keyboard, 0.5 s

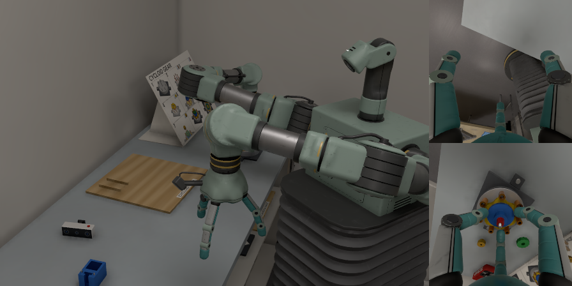R 141 776 1733, 1 100 0, -95 1 32, 51, tips 0 -33 146, 31 18 147, -27 16 146. L 34 611 881, 0 100 0, -56 0 83, 142, tips 0 82 147, 71 -41 147, -71 -41 147. Base. Camera 842, 1 42 91, 100 -3 0

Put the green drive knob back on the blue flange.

R> a23 r38 w26 q17 z5 index -4 -3 0 middle -1 -1 1
